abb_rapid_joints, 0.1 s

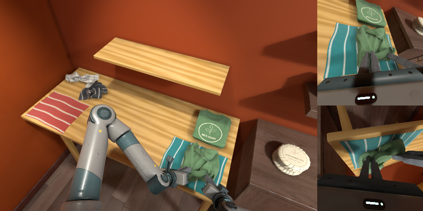R joints 70 40 -87 142 -155 83 -68, 548 -70 43, 69 32 -65, 0 90 44, 8. L joints 99 28 -119 141 24 -75 141, 545 38 54, 69 -32 -65, 0 -90 44, 8. Torso joints 591. Base. Camera 101 13 983, 62 26 -74, 41 -91 2
T_ROB_R: MoveAbsJ [70.2,39.8,-87.2,142.0,-155.2,83.2,-68.1], vmax, fine, tool0;
T_ROB_R: g_MoveTo 7.9;
T_ROB_L: MoveAbsJ [99.5,28.5,-118.7,141.2,24.2,-75.0,140.9], vmax, fine, tool0;
T_ROB_L: g_MoveTo 7.8;
Set_torso [590.6];
Set_base [0.0,0.0,0.0];

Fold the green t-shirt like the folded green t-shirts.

T_ROB_R: MoveAbsJ [70.9,39.1,-86.5,142.8,-156.4,85.4,-67.3], vmax, fine, tool0;
T_ROB_R: g_MoveTo 7.8;
T_ROB_L: MoveAbsJ [100.3,28.1,-117.5,141.7,24.4,-77.3,141.4], vmax, fine, tool0;
T_ROB_L: g_MoveTo 6.6;
Set_base [-0.1,0.0,0.0];
